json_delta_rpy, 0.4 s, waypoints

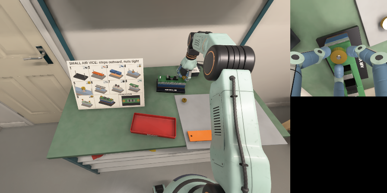R 649 -114 107, -1 0 -100, -54 84 0, 32, tips 0 -24 146, 21 11 147, -21 13 147. Base. Head -5 52. Camera 44 203 700, 61 -5 -79, -9 -100 0

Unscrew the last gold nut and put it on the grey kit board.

{"arm": {"position": {"x": 0.0, "y": 0.1, "z": 2.6}, "rotation": {"roll": -0.5, "pitch": -0.3, "yaw": -55.1}, "grip": 0.24, "thumb": {"thumb_x": 0.0, "thumb_y": -1.2, "thumb_z": 0.0}, "index": {"index_x": 1.3, "index_y": 0.5, "index_z": -0.1}, "middle": {"middle_x": -0.7, "middle_y": 0.2, "middle_z": 0.0}}, "base": {"forward": 0.0, "left": -0.1, "turn_left": 0.0}}
